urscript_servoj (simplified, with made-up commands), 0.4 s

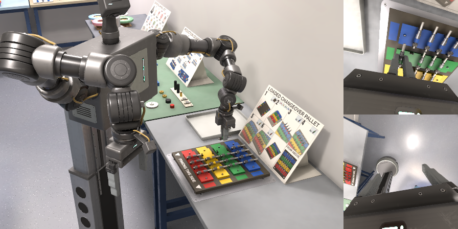R joints -26 134 30 107 -73 35 134, 452 -446 462, 0 0 -100, 0 -100 0, 110. L joints 62 64 -90 120 -74 -23 14, 353 392 94, 0 0 -100, 78 -63 0, 13. Torso joints 933. Base. Camera 977 -1086 1107, -46 74 -49, 85 52 -1
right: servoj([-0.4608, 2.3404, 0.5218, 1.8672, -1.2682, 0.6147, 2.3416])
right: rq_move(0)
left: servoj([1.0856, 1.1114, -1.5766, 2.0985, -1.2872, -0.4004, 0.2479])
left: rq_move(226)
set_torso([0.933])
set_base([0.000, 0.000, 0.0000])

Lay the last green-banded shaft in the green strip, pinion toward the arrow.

right: servoj([-0.4553, 2.3409, 0.5239, 1.8719, -1.2707, 0.6172, 2.3453])
left: servoj([1.1106, 0.9750, -1.6892, 2.0305, -1.2211, -0.4444, 0.3092])
left: rq_move(240)
set_torso([0.932])
set_base([0.000, 0.000, -0.0002])
